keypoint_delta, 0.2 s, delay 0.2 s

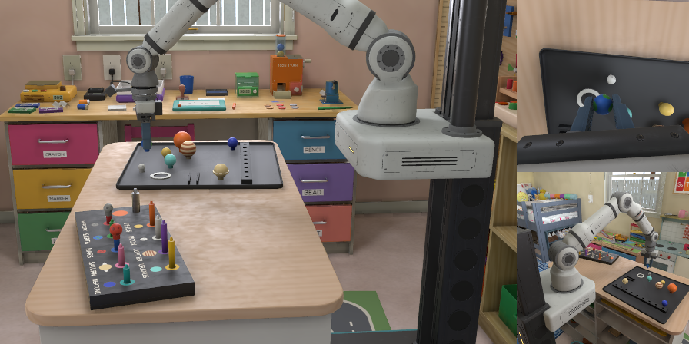R -298 462 1737, 0 100 0, -21 0 98, 28. Base. Camera 553, 0 30 95, 100 -1 0

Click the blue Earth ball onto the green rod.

R502491399493500528505501473 B500500500
